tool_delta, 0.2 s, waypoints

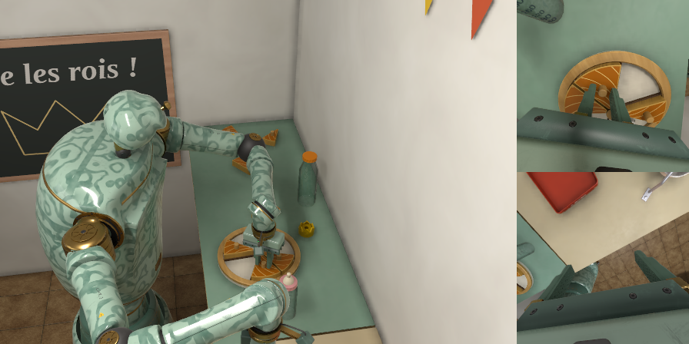R 19 1042 680, 0 100 0, -15 0 -99, 110. L 25 1234 1154, 1 100 1, -92 1 38, 26. Base. Camera 1293, 0 61 79, 100 -1 0

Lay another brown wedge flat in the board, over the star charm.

R500500500 L496501476500500500500 B500500500
